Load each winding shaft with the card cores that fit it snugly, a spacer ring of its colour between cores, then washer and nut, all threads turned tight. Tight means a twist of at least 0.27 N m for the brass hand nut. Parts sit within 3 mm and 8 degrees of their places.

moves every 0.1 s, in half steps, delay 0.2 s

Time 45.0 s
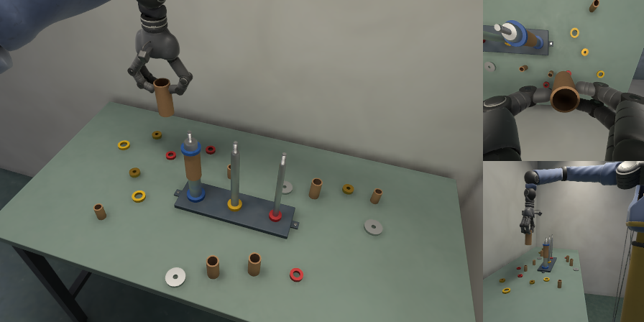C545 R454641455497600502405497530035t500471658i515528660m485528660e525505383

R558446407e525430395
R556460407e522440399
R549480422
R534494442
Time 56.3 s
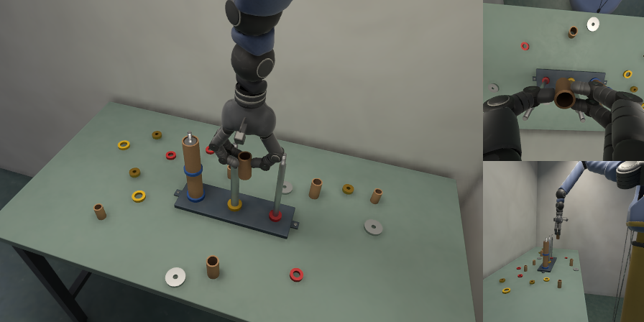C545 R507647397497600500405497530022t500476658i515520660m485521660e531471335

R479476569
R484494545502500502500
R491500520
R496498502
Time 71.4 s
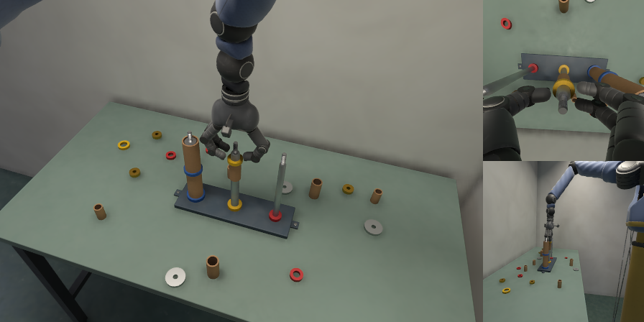C545 R502662416501600499405501530040t500468658i515530660m485530660e532486357

R481484431
R478532415e511510485
R480560415
R478572415
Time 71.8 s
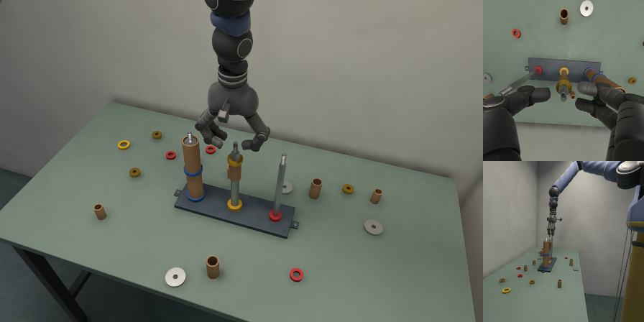C545 R500649408501600499405501530041t500468658i515531660m485531660e530476348

R478574417
R476574417
R476574417e515552525
R478574417
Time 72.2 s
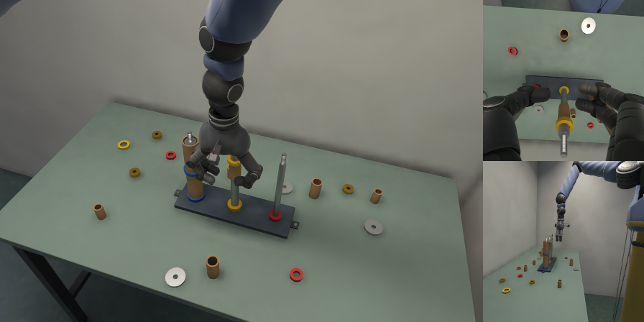C545 R496664391500600499405501531041t500468658i515531660m485531660e533482349

R478576419500500502500
R481578425
R483580433
R486568453e500568548
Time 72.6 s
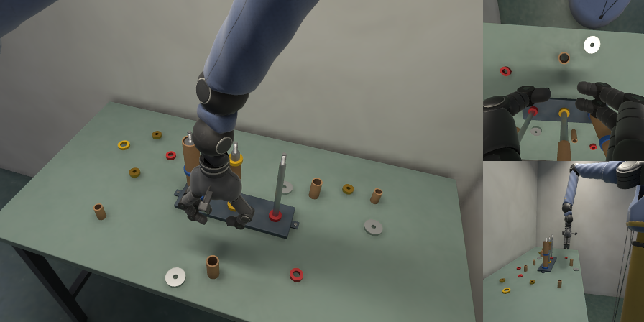C545 R491680374500600499405500530041t500468658i515531660m485531660e535493356

R491552472e500554536
R495526488
hold
hold
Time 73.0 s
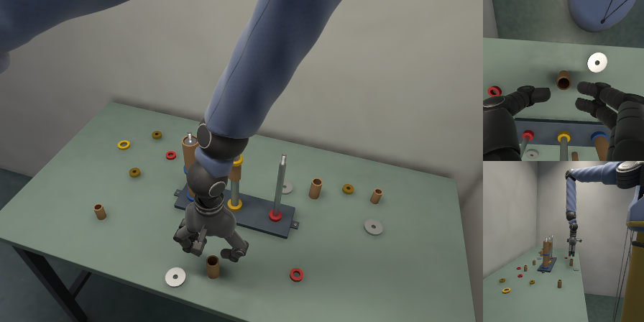C545 R489694364500600499405500530041t500468658i515531660m485531660e535506365

hold
R500518498t500502500i500498500m500497500
R500538498m500499500
R498544500i500498500m500498500
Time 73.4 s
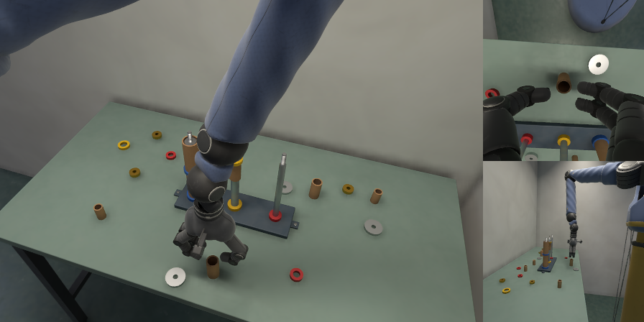C545 R489695363500600499405500530041t500468658i515531660m485531660e535508366

R498536500t500502500
R498530500t500499500m500500501e484530541
R498526498t500501500i500499500m500499500e476528549
R498516498
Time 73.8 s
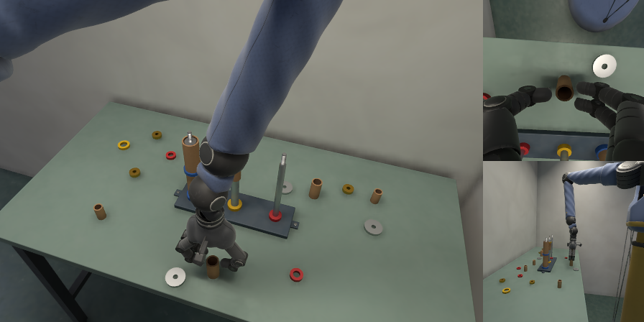C545 R489704364500600499405500530037t500470658i515529660m485529660e533515373

hold
hold
hold
hold
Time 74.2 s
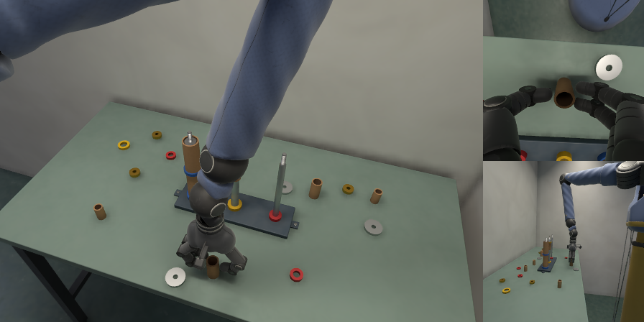C545 R489708363500600499405500530036t500471658i515528660m485529660e531518379

hold
Rt500504500i500495500m500495500
R500500498
Rt500504500m500495500
Rt500503500i500495500m500495500
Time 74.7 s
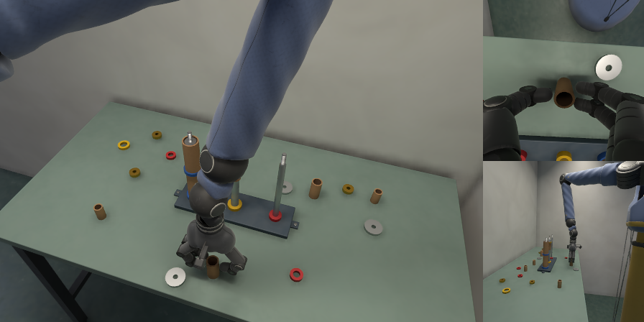C545 R489707363500600499405500530034t500471658i515527660m485528660e530518379

Ri500495500m500495500
Rt500499500m500495500
Rt500500499i500499499m500499499
Rt500505497i500497498m500497498
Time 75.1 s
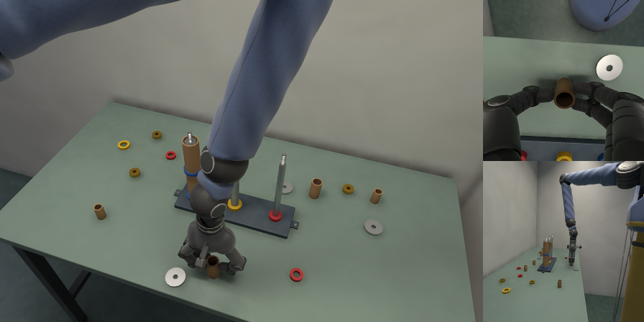C545 R489708363500600499405500530024t500475659i515522660m485522660e530519379

Rt500510495i500495497m500495497
R498494500i500494497m500494497
R498474500t500510497i500492497m500492497
R500448504t500509497m500491497
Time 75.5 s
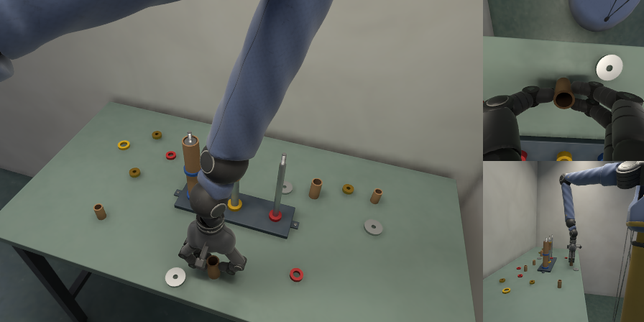C545 R489708363500600499405500530022t500476657i515520659m485521660e530519379

R505420514
R505402528502500500500i500491496m500491496e517410427
R510396542e511404425
R512398552500500502500e503412430
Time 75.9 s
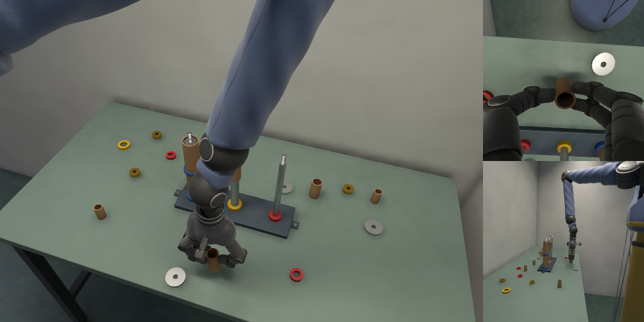C545 R489698365500600499405500530021t500477657i515521660m485521660e532509372

R515402559e497418438
R513404564500500502500e494426444
R515404565
R515404565500500502500
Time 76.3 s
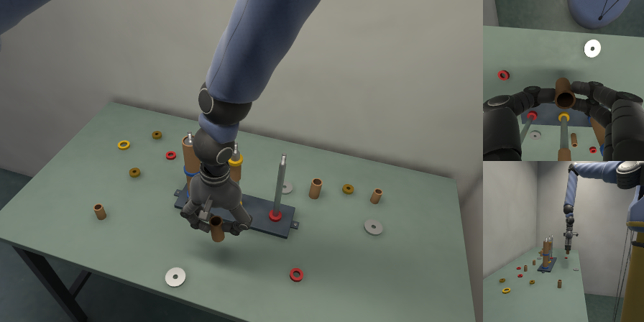C545 R492678375499600500405499530021t500477658i515521660m485521660e533490357

R515404565
R513406567502500502500
R515408567502502502500e486456465
R515410571
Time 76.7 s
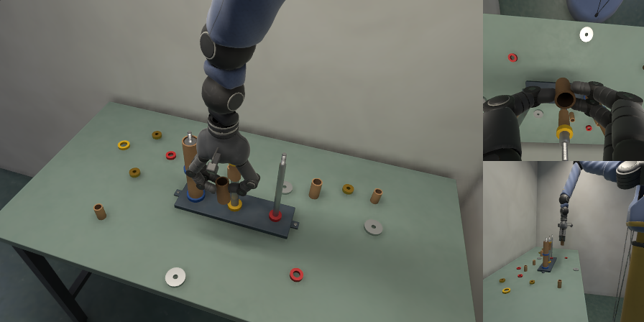C545 R495658388498600500405498530021t500477658i515521660m485521660e530475347

R517420579500500504500
R518434583
R517462575
R513486558502500502500
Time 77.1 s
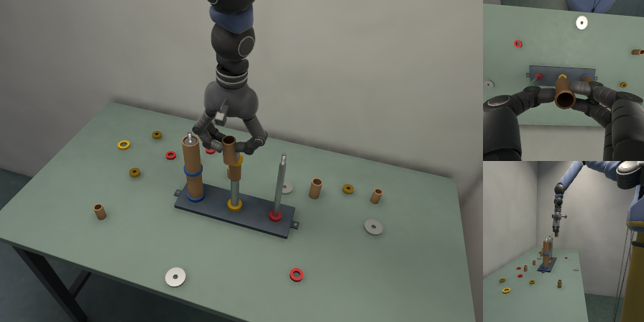C545 R499640403496600500405496531021t500477658i515521660m485521660e526465341

R505500532
Rt500508498m500490495
R498498498
hold
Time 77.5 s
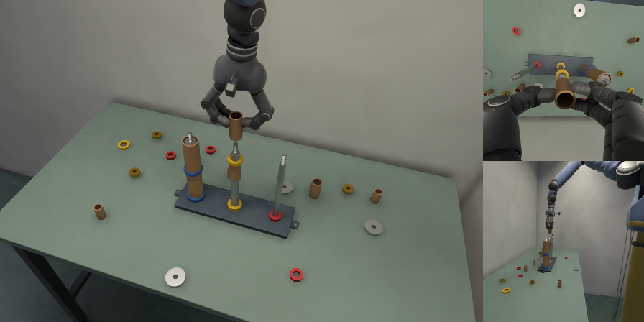C545 R502636415495600501405495530021t500477658i515521660m485521660e525465343

R498500498
R498516498500500502500
R498536498500500504500
R498548498
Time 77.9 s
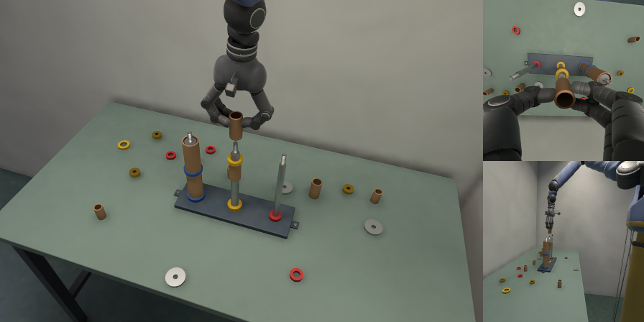C545 R502636415495600501405495530021t500477658i515520660m485521660e526466343

R500546500
R498536498
R498524498
R498522496
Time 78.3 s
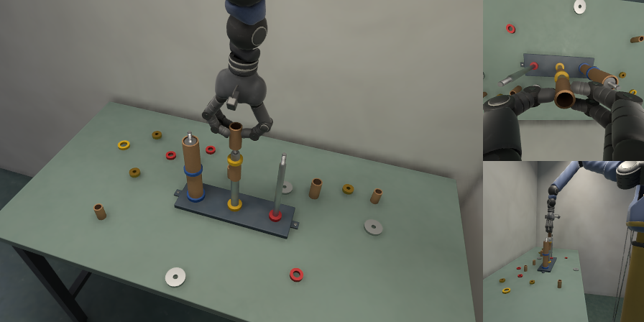C545 R502645415493600501405493530021t500477658i515520660m485521660e528471348

R498524498
R498534500
R498544500
R498554498
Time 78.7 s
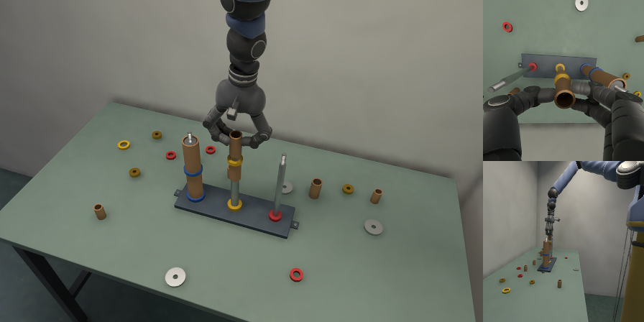C545 R502651415493600501405493530021t500477658i515520660m485521660e529475351

R500556498
R498560498
R498558498e508552536
R498556498e507550532
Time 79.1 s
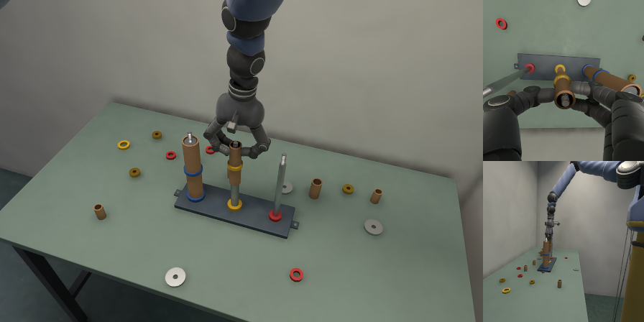C545 R502661415493600501405493530021t500477658i515520660m485521660e530482357

R500548498
R500530498
R498512498
hold
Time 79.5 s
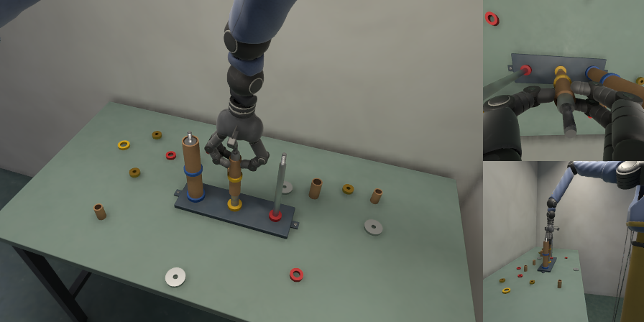C545 R502671415493600501405493530021t500477658i515520660m485521660e531489362

hold
hold
hold
Rt500504498i500495497m500494497
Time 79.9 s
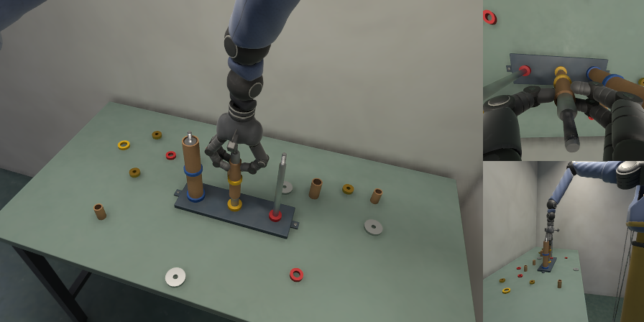C545 R502673415493600501405493530022t500477658i515520660m485521660e531491363

R498496498t500501500i500499500m500499500
Rt500499500i500501500m500501500
Rt500497500i500503500m500503500
Rt500496500i500504500m500504500
Rt500493500i500509499m500508499
Rt500492501i500509500m500509500
R500492498t500495500
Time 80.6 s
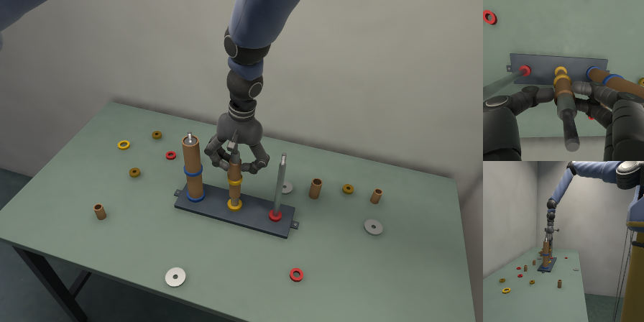C545 R502673415493600501405493530027t500474658i515523660m485523660e531490363

R500472498
R500448498m500501500
R498418498
R496398500
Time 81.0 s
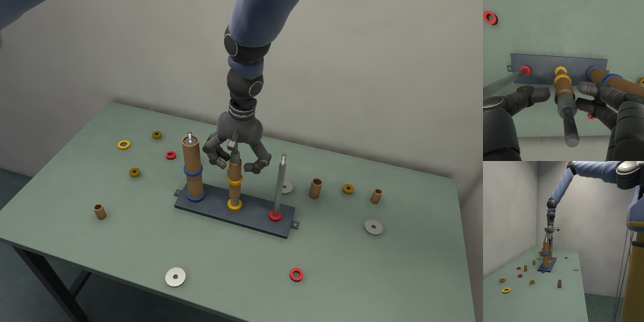C545 R502671415493600501405493530042t500467658i515531660m485532660e531489362

R484394507
R467408519e491464474
R440440539e494496510
R418474558e494526548
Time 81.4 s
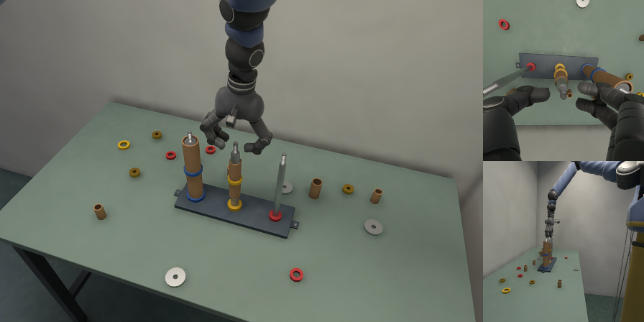C545 R501652416493600502405493530043t500467658i515532660m485532660e529476352

R405502566498500498500e493548576
R405518564e494562582
R407528562500500498500
R410536558
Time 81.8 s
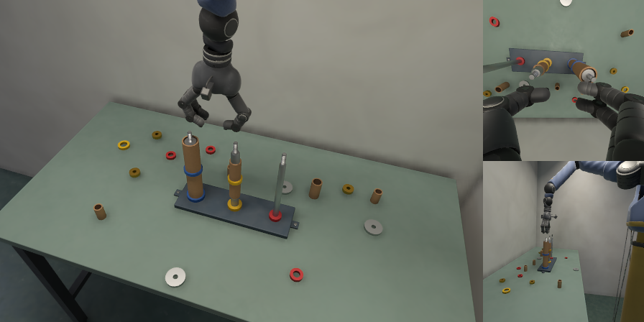C545 R486645426494600501405494530042t500467658i515532660m485532660e527478358

R412546554
R416554552
R418558552502500498500
R420558552
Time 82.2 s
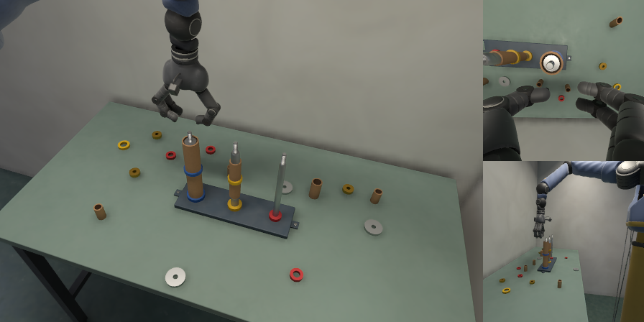C545 R468653439495600500405495530042t500467658i515532660m485532660e525493375

R420560550500500498500
R422560549
R422558549502500498500
R422558549
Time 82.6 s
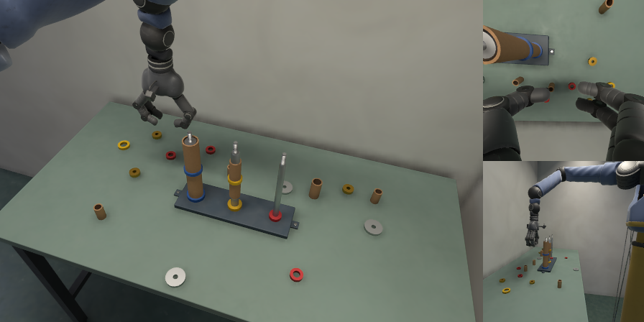C545 R451666450496600500405496530042t500467658i515532660m485532660e520513392

R422558549502500498500
R422560549
R422558551
R422560549502500498500
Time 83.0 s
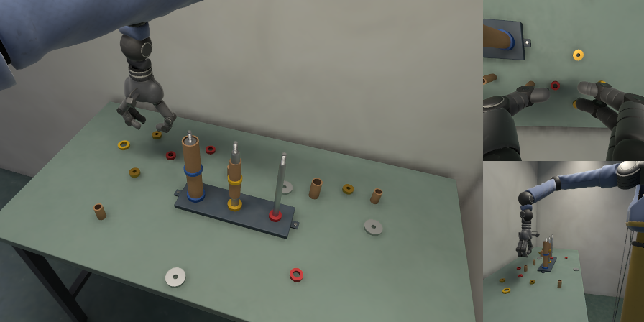C545 R435679461497600500405497530042t500467658i515532660m485532660e513537404

R422560549
R424562547502500498500e426596541
R428566547
R436566541502500498500
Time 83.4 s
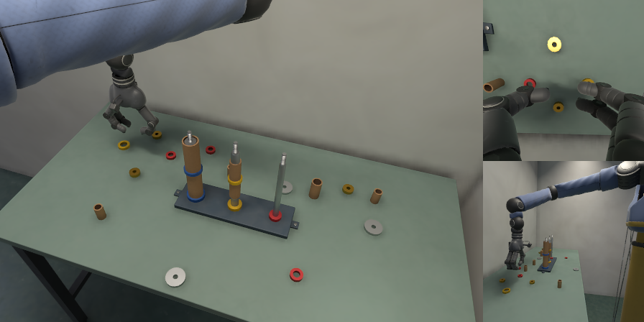C545 R419692472497600499405498530042t500467658i515532660m485532660e501560413

R455562528
R475548515
R492524504
R498506498
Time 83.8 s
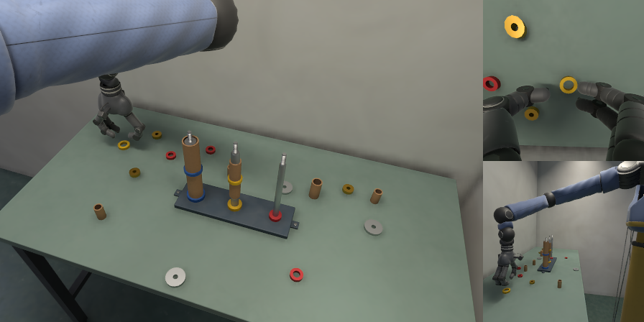C545 R406706481498600499405499530042t500467658i515532660m485532660e486576420

R500496498
hold
hold
hold
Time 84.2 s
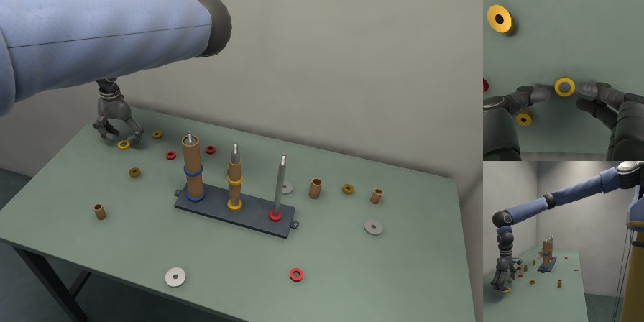C545 R404710482498600500405499530042t500467658i515532660m485532660e484579420

R502496498
R504494496
R502494496
hold
hold
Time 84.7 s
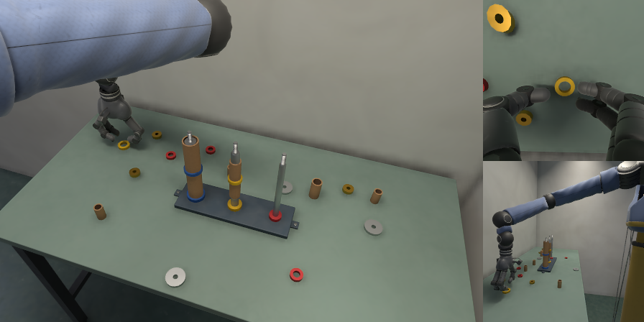C545 R405710482498600500405499530042t500467658i515532660m485532660e484579420

hold
R498510498
R496524498
R496528498
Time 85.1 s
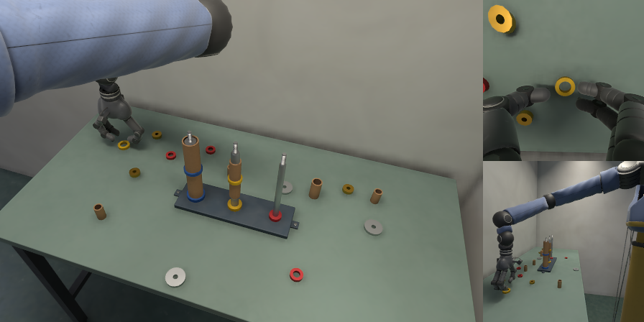C545 R405710482498600500405499530042t500467658i515532660m485532660e484579420

R500524498
R500520498
R500518496
hold
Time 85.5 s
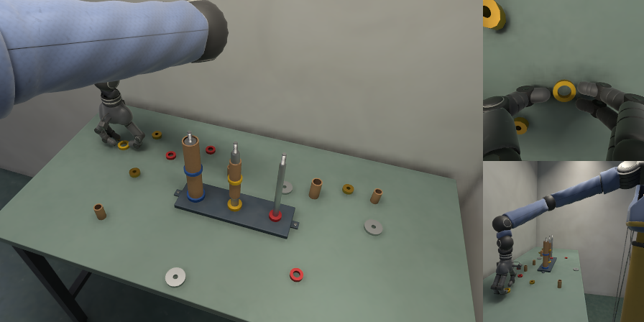C545 R404716482499600500405499530042t500467658i515532660m485532660e482582420

R500500498
hold
hold
R500500498t500506500i500495500m500495500
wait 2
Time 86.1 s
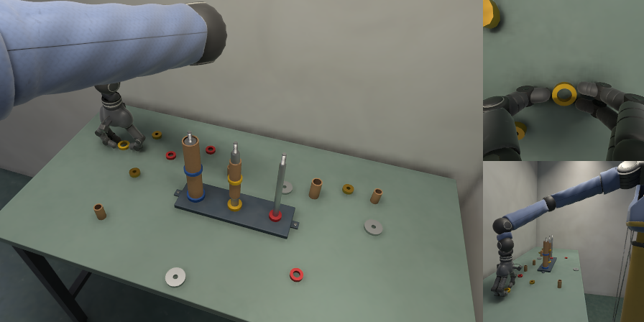C545 R404718482498600500405499530042t500467658i515531660m485532660e482583420

Rt500500501i500495501m500499501
Rt500498500i500500501
Rt500499500i500499500m500499500
Rt500502499i500499499m500497499
Rt500503499
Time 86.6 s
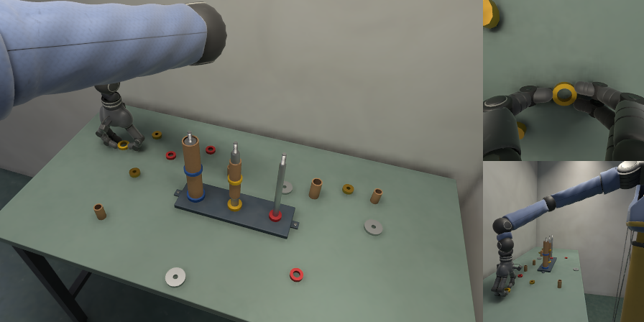C545 R404718482498600500405498530034t500470658i515526660m485528660e482583420

R502500498t500505499i500497499m500496499
R502496498
R506476494
R512450489
R531422477i500497499
R550410464
